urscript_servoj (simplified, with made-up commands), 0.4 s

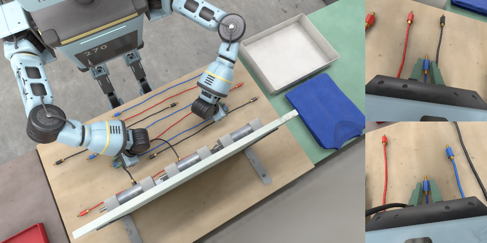R joints 116 8 -127 80 -94 95 -20, 515 -190 870, 1 -67 -74, -100 -1 0, 21. L joints 115 35 -124 92 -110 95 -28, 508 362 870, -1 67 -74, 100 1 0, 21. Torso joints 448. Base. Camera 744 -18 1853, -26 17 -95, 47 88 3
right: servoj([2.0275, 0.1399, -2.2130, 1.3957, -1.6319, 1.6529, -0.3440])
right: rq_move(206)
left: servoj([2.0066, 0.6081, -2.1587, 1.6046, -1.9159, 1.6560, -0.4952])
left: rq_move(206)
set_torso([0.448])
set_base([0.000, 0.000, 0.0000])

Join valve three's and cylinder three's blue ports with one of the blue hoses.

right: servoj([2.0153, 0.1357, -2.2166, 1.3833, -1.6368, 1.6464, -0.3450])
left: servoj([1.9953, 0.6029, -2.1610, 1.5972, -1.9238, 1.6492, -0.4878])
set_base([0.000, 0.000, 0.0003])
